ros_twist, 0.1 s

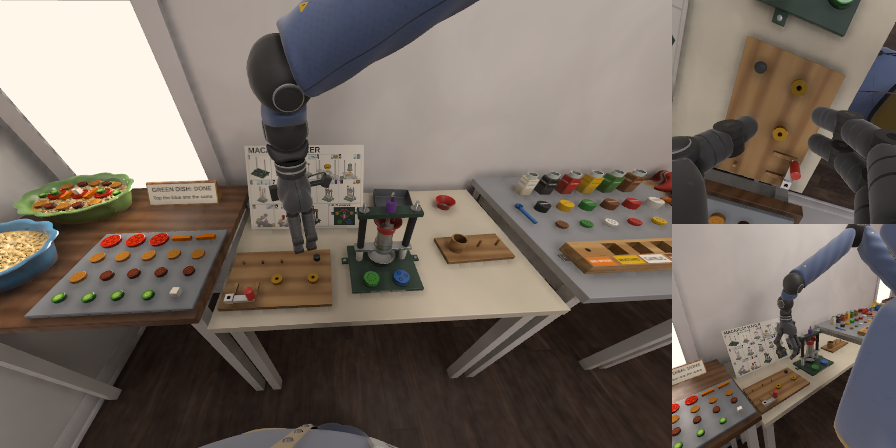R 525 156 185, 1 1 -100, -88 -47 -1, 51, tips 0 -38 177, 15 36 178, -15 36 178. Head 8 42. Camera 138 10 586, 74 10 -67, 14 -99 0

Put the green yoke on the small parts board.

twist: {linear: {x: 0.086, y: -0.187, z: 0.176}, angular: {x: 0.00, y: -0.03, z: -0.26}}
gripper: {position: 0.052}
thumb: {thumb_x: 0.000, thumb_y: 0.000, thumb_z: 0.000}
index: {index_x: 0.000, index_y: 0.000, index_z: 0.000}
middle: {middle_x: 0.000, middle_y: 0.000, middle_z: 0.000}
head: {pan: 0.00, tilt: 0.00}
